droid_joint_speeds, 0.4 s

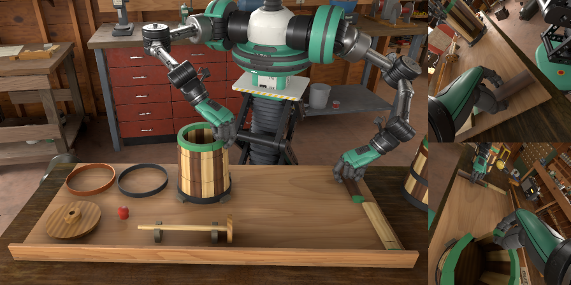R joints 95 26 -92 77 118 -58 -48, 525 31 960, -2 5 -100, -1 100 5, 9, tips 15 36 125, 21 60 127, 4 60 127, -10 40 66, -22 39 60. L joints -40 55 31 112 96 -67 -74, 297 381 787, 0 -1 -100, -41 91 0, 41, tips 15 -19 125, 23 -74 125, 7 -74 126, -10 -41 66, -21 -39 59. Torso joints 256. Base. Camera 1251 368 1440, -76 -39 -52, -45 90 -1

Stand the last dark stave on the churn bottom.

[0.00, 0.00, 0.00, 0.00, 0.00, 0.00, 0.00, 0.89, 0.003, -0.037, 0.012, 0.001, 0.019, 0.004, -0.003, 0.020, 0.006, 0.000, 0.000, 0.000, 0.000, 0.000, 0.000, 0.00, 0.00, -0.01, 0.00, 0.00, 0.00, 0.00, 0.80, 0.000, -0.016, 0.000, 0.000, 0.015, 0.000, 0.000, 0.019, 0.000, 0.000, 0.000, 0.000, 0.000, 0.000, 0.000, 0.000, 0.000, 0.000, 0.000]
